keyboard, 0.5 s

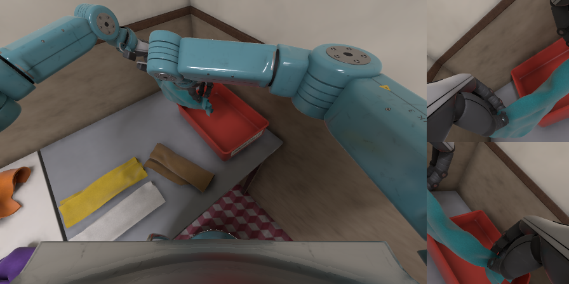R -43 360 397, -2 100 5, 56 -3 83, 1, tips 14 40 123, 21 55 125, 4 57 124. L -182 361 508, 4 100 -1, -61 2 -79, 0, tips 16 -42 123, 21 -56 125, 4 -54 124. Base. Head 0 57. Camera 554, 0 84 54, 100 0 0

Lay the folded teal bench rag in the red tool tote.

R> x1 B -5 -2 -11.5
